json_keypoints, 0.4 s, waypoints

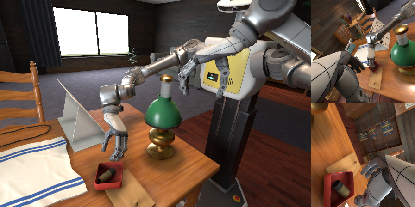R 725 -40 885, 49 11 -87, -23 97 0, 59, tips 12 13 134, 25 89 135, 6 89 135, -12 89 131. L 538 192 1174, 0 0 -100, -66 75 0, 72, tips 11 -6 134, 25 -95 136, 6 -95 135, -11 -96 132. Base. Camera 914 454 1317, -57 -72 -40, -79 61 5
{"right": {"points": [666.2, -53.4, 988.9, 733.6, -78.2, 884.9, 715.7, -0.9, 885.1], "thumb": [12.5, 13.4, 134.1], "index": [24.7, 89.0, 135.3], "middle": [6.3, 88.9, 135.3], "ring": [-11.6, 89.3, 131.4]}, "left": {"points": [538.5, 192.1, 1294.1, 507.8, 226.4, 1174.1, 569.0, 157.1, 1174.2], "thumb": [11.4, -6.3, 133.7], "index": [24.6, -94.9, 135.5], "middle": [6.1, -95.1, 135.3], "ring": [-11.1, -95.6, 131.8]}, "base": [0.0, 0.0, 0.000]}

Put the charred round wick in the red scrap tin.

{"right": {"points": [655.6, -56.8, 1012.9, 722.7, -81.7, 908.6, 704.6, -3.8, 909.0], "thumb": [12.7, 12.9, 134.1], "index": [24.7, 89.4, 135.3], "middle": [6.3, 89.1, 135.2], "ring": [-11.5, 89.6, 131.4]}, "left": {"points": [538.6, 191.9, 1294.1, 507.9, 226.4, 1174.1, 569.1, 157.1, 1174.1], "thumb": [11.0, -6.0, 133.4], "index": [24.5, -94.8, 135.5], "middle": [6.1, -94.9, 135.3], "ring": [-11.0, -95.7, 131.8]}, "base": [0.2, 0.1, 0.000]}
